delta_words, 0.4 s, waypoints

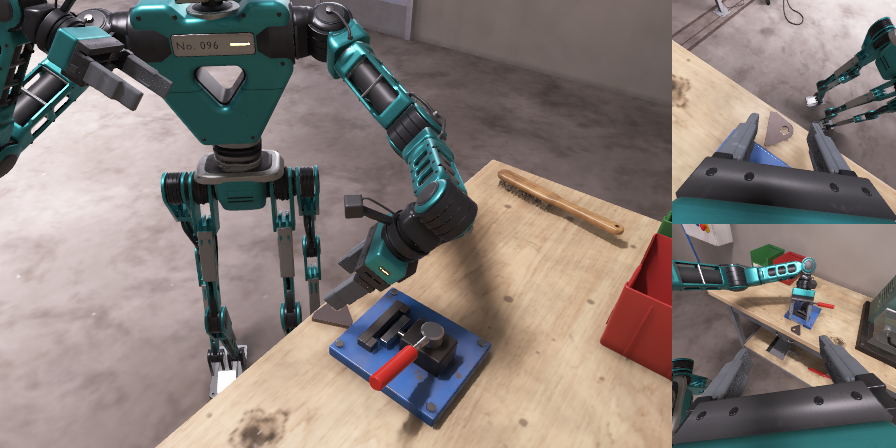R -276 312 696, 82 52 -23, -9 -27 -96, 94. L 7 546 541, -61 77 17, 27 0 96, 68. Camera 623, 0 63 78, 100 1 0

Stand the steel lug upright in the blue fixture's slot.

R right 0 L left 14 down 57 away 3
